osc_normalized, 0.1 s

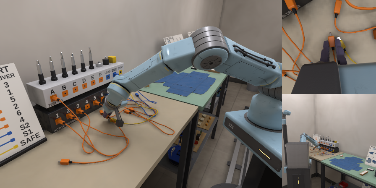R 728 -190 907, 32 -46 -83, -84 -54 -2, 14. Base. Camera 733 525 1325, -20 -89 -41, -98 22 1

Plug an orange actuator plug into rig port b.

[0.075, 0.027, 0.103, 0.050, -0.064, 0.039, 1.00, 0.000, 0.000, 0.000]
